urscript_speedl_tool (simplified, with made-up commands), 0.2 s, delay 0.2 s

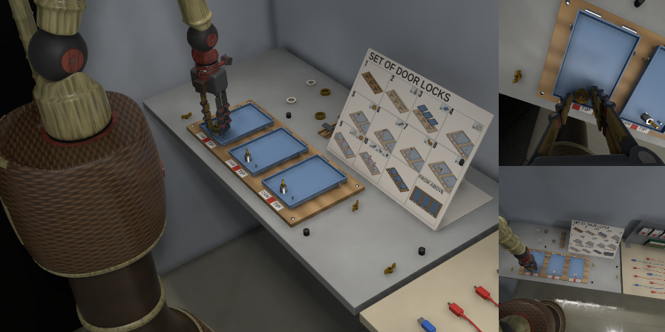R -206 1084 1635, 0 100 0, 82 0 -57, 41. Base. Camera 1959, -6 61 79, 99 10 0

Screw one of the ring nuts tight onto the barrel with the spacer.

speedl(in_tool([0.001, -0.001, -0.002, -0.04, 0.01, -2.03]), a=5)
rq_move(176)
set_base([0.000, 0.000, 0.00])
